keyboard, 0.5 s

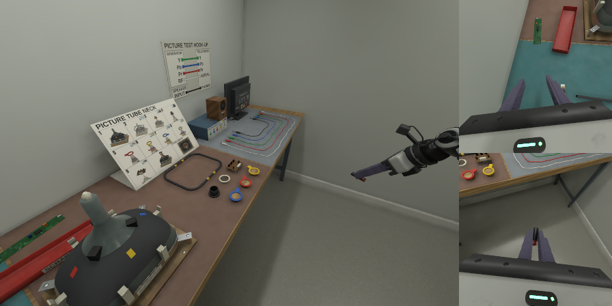R 489 422 511, -30 81 51, 86 0 50, 13. L -743 405 37, 14 81 57, 97 0 -24, 58. Base. Camera 529, 0 54 84, 100 0 0

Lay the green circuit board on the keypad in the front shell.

R> a1 w1 x6 L> a1 s1 B 0 0 -8.8
